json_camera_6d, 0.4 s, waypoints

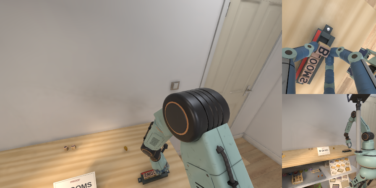R 129 454 615, 34 81 48, 27 40 -87, 16, tips 0 -32 148, 7 5 146, -6 5 146. Base. Camera 1566, 0 -89 -46
{"arm": {"position": [0.129, 0.454, 0.615], "rotation": [0.902, -0.425, 0.080, 0.268, 0.403, -0.875], "gripper": 0.016, "thumb": [0.000, -0.032, 0.148], "index": [0.007, 0.005, 0.146], "middle": [-0.006, 0.005, 0.146]}, "base": [0.000, 0.000, 0.000]}

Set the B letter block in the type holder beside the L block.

{"arm": {"position": [0.127, 0.463, 0.620], "rotation": [0.908, -0.409, 0.096, 0.269, 0.391, -0.880], "gripper": 0.002, "thumb": [0.000, -0.021, 0.145], "index": [0.002, -0.001, 0.142], "middle": [-0.001, 0.000, 0.143]}, "base": [0.000, 0.000, 0.000]}
